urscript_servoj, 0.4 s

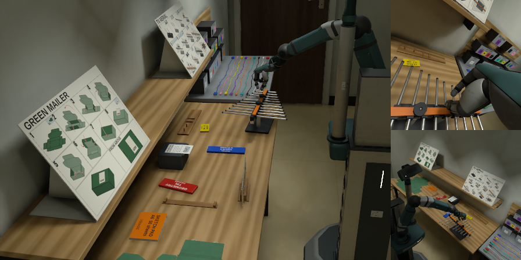R joints -63 16 104 18 12, 307 533 212, -8 13 -99, 60 80 6, 4, tips 15 32 124, 16 58 125, 6 43 74. Torso joints 518. Base. Camera -1736 335 1025, 86 23 -45, 23 -97 -7
servoj([-1.0983, 0.2843, 1.8185, 0.3210, 0.2161])
rq_move(245)
set_thumb([0.015, 0.032, 0.124])
set_index([0.016, 0.058, 0.125])
set_middle([0.006, 0.043, 0.074])
set_torso([0.518])
set_base([0.000, 0.000, 0.0000])

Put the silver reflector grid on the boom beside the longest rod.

servoj([-1.1139, 0.2791, 1.8236, 0.3169, 0.1756])
rq_move(239)
set_thumb([0.015, 0.031, 0.124])
set_index([0.015, 0.061, 0.125])
set_middle([0.006, 0.044, 0.074])
set_base([0.000, 0.000, 0.0003])
